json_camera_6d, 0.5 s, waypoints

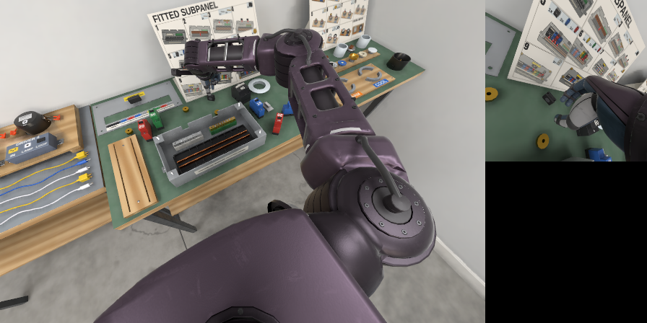R -128 -281 634, 2 47 88, 4 -88 47, 24, tips 13 21 104, 20 58 106, 5 58 105, -8 34 55, -18 33 50. Base. Camera 1366, 0 -47 -88
{"arm": {"position": [-0.128, -0.281, 0.634], "rotation": [-0.999, -0.021, 0.036, 0.035, -0.883, 0.468], "gripper": 0.024, "thumb": [0.013, 0.021, 0.104], "index": [0.020, 0.058, 0.106], "middle": [0.005, 0.058, 0.105], "ring": [-0.008, 0.034, 0.055], "little": [-0.018, 0.033, 0.050]}, "base": [0.000, 0.000, 0.000]}

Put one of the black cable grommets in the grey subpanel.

{"arm": {"position": [-0.141, -0.306, 0.685], "rotation": [-0.977, -0.187, 0.104, 0.214, -0.864, 0.456], "gripper": 0.024, "thumb": [0.013, 0.021, 0.105], "index": [0.020, 0.058, 0.106], "middle": [0.005, 0.059, 0.105], "ring": [-0.008, 0.034, 0.055], "little": [-0.018, 0.033, 0.050]}, "base": [0.000, 0.000, 0.000]}
